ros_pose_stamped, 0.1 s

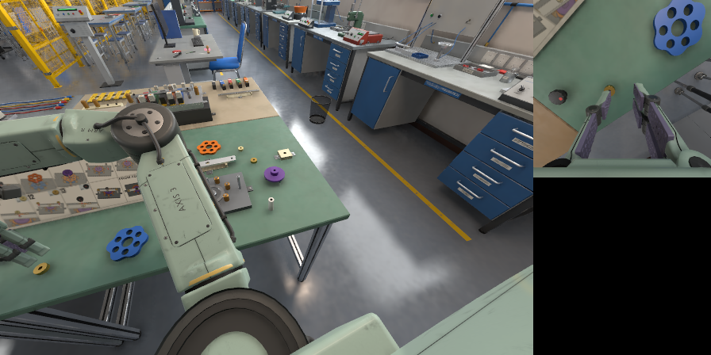R 598 407 102, -1 -1 -100, -69 -72 1, 36. Base. Camera 231 -30 521, 64 -26 -72, -38 -93 0
pose: {position: {x: 0.5975, y: 0.4065, z: 0.1019}, orientation: {x: 0.928, y: -0.371, z: -0.002, w: 0.005}}
gripper: {position: 0.0360}
base: {forward: 0.0000, left: 0.0000, turn_left: 0.000}

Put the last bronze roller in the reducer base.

pose: {position: {x: 0.5907, y: 0.4606, z: 0.0977}, orientation: {x: 0.929, y: -0.371, z: -0.001, w: 0.001}}
base: {forward: 0.0000, left: -0.0001, turn_left: 0.000}
